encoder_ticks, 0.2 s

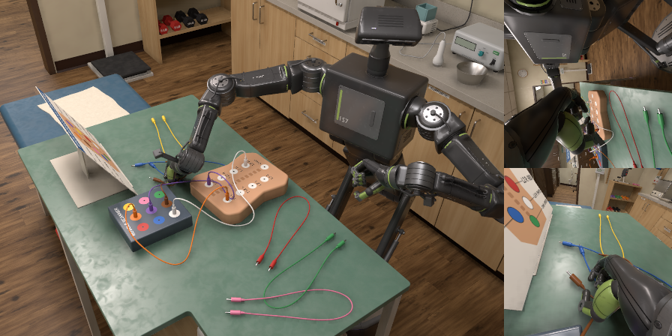R joints 84 43 -105 70 60 -101 171, 540 -455 896, 32 -30 -90, -68 -73 0, 9, tips 18 30 106, 18 64 107, 6 43 75, -10 40 66, -21 39 60. L joints 54 64 -38 119 129 -74 -109, 364 148 1088, 44 -59 -68, 80 60 -1, 12, tips 18 -28 106, 18 -66 107, 7 -44 74, -10 -41 66, -21 -39 60. Torso joints 432. Base. Camera 1345 589 1989, -60 -50 -62, -64 77 1
3005,2537,854,2844,2728,902,3999,9,18,30,106,18,64,107,6,43,75,-10,40,66,-21,39,60,2663,2781,1616,3404,3517,1201,807,12,18,-28,106,18,-66,107,7,-44,74,-10,-41,66,-21,-39,60,432,0,0,2048

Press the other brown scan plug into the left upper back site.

3003,2526,869,2793,2770,901,3928,11,16,28,108,17,65,109,6,43,75,-10,40,66,-21,40,59,2665,2779,1615,3404,3516,1201,808,12,18,-28,106,18,-66,107,7,-44,74,-10,-41,65,-21,-39,60,432,0,0,2048
